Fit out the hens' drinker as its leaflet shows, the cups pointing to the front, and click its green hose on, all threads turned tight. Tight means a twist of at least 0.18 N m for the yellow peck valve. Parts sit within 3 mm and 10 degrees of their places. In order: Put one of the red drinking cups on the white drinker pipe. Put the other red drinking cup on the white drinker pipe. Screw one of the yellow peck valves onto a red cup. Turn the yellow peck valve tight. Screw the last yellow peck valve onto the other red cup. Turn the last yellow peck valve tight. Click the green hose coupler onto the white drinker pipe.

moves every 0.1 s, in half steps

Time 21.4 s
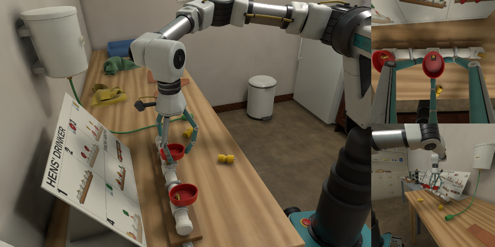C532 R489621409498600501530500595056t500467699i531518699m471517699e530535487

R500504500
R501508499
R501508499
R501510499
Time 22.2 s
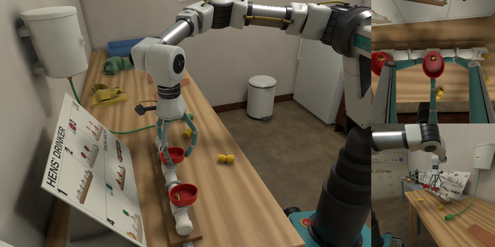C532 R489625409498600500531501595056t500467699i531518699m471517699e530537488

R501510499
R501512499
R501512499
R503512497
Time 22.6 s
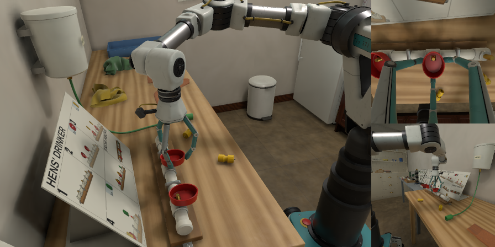C532 R489627409498600500531501595056t500467699i531518699m471517699e530538488

R503508497
hold
hold
R501502499500502500500t500506499i491494499m507496499
Rt500499500i499500500m500500501
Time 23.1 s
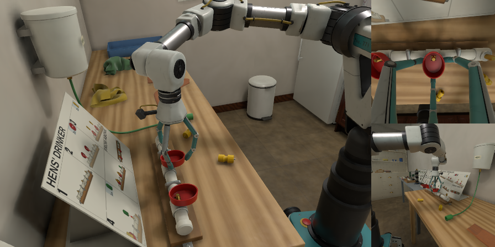C532 R489627409498600500531501595056t500467699i531518699m471517699e529538487

R501502499500504500500i501500500m499500500
R501502499500504500500t500498500i501501500m499501500
R501498499500504500500t500498500i502501500m498501500
R501494499500504500500t500497500i502501500m498502500
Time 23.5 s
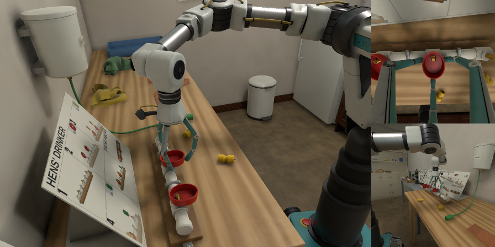C532 R489628409498600500533501594060t500464699i533519699m470518699e529539487

R501480499t500492500i507504500m492505500
R504464499t500492500i505503500m492504500
R511450500500500503500i504502500m494503500
R527446505501494507500
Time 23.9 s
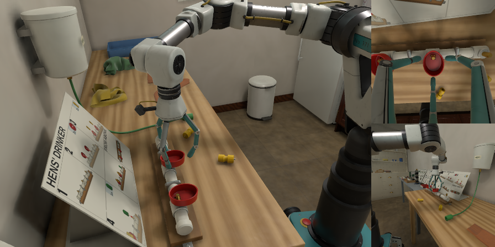C532 R489624409498600500534501594076t500456699i539522699m462522699e530537488

R564460517508480523500e518446538
R602478528515464540500e526426544
R640502540526448555500
R660522543534440564500t500502500i498499500m502499500
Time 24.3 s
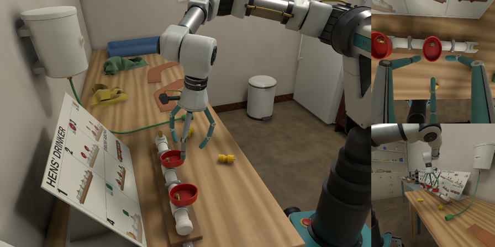C532 R501619413479598505518499598077t500455699i539522699m461522699e533526494

R664542545541440565500t500508500i493496500m507496500
R657552543545442564500t500512500i490494500m510494500
R633556538542452554500t500511500i490494500m510494500
R606554530536464543500t500500501i499500500m501500500e490514327
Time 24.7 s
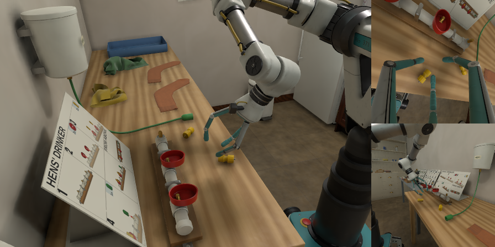C532 R524626421443581513490477597055t500467699i530517699m471517699e534517477

R570546520524478526500t500504500i494497499m506497499
R542536513514488515500t500502500i498499500m502499500
R521520505t500505500i496498500m503498500
Rt500501500
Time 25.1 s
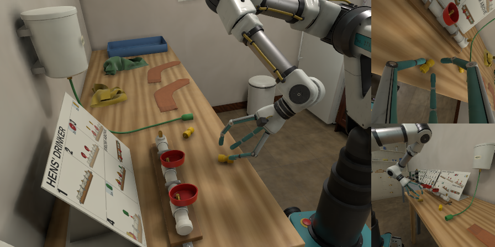C532 R532632424432572515484466593048t500470699i526515699m474515699e533521460

R506502500t500506499i492495499m508495499
Rt500502500i499499500m501499500
Rt500502500i497498500m502499500
Rt500499501i502501501m498501501
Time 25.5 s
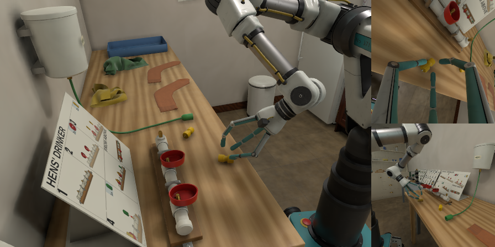C532 R533633424432572515484466593040t500473699i522513699m477513699e533522459

R501502499
R500508500
R500520500
R499532499
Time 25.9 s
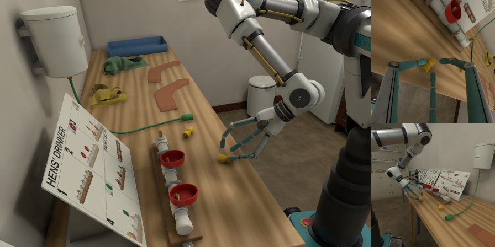C532 R532635425432572515484466593041t500473700i523513700m476513700e533523459

R500538497
R500538497
R501530499
R501522499
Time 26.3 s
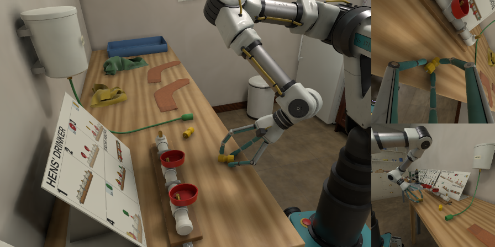C532 R532641424432572515484466593041t500473700i523513700m476513700e531528457

R501512499t500506500i495497500m505497500
Rt500510500i491495500m509494500
R501506501t500505499i493496498m506496498
Rt500504498i491495497m507495497
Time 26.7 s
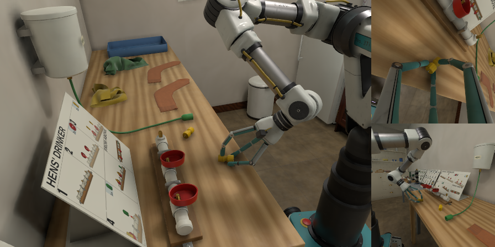C532 R532642424432572515484466593030t500480699i520511700m482511699e531530456

R501498499t500504498i490494497m507495497
R501490499t500506499i488493497m508495498
R501478499t500506498i487493496m510495497
R503460497t500508498i487493496m511494497
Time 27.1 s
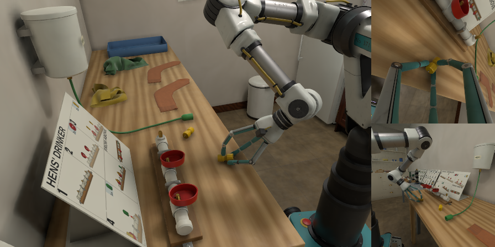C532 R532640424432572515484466593024t500482698i515509698m484511699e531529457

R504454499t500509497m512492495
R501456499t500507498i495496498m510492496
R501470499
Rm509491497
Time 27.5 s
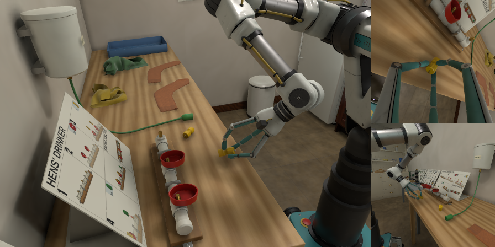C532 R532634424432572515484466593023t500482698i515508698m484511698e532523460

Ri494497498m508491497
hold
hold
R494484497496504501500
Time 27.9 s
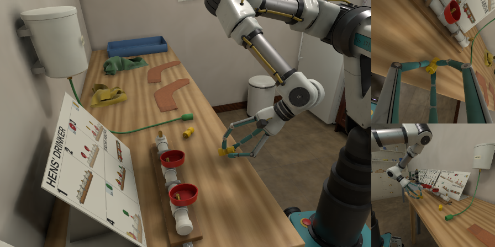C532 R532634424432572515484466593023t500482698i514508698m484510698e532523460

R486470494487512501500m508490496
R472454490465530500500
R458446487443548498500e504478619
R443442485424566497500
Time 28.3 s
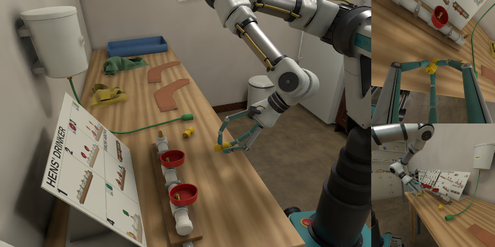C532 R527627423435575512501486599023t500481698i514508698m483509698e533520470

R434440482414576495500i496496499
R429442479411584492500t500509498i494495498m510489496
R426444479411586489500t499511497i492494497m512488495e516536638
R423448478413590485500t499512496i490493496m514486494e518542622
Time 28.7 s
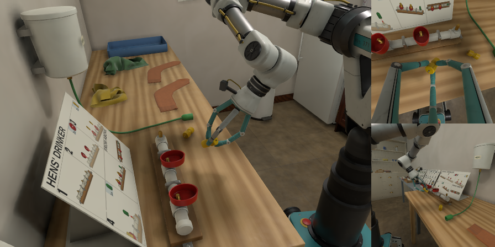C532 R516619419442582501546531583023t500481698i514508698m483509698e534523493

R422450477414590484500e518546606
R422456477416592480500i491493496e518550587
R419458477419594477500
R416464477420594473500
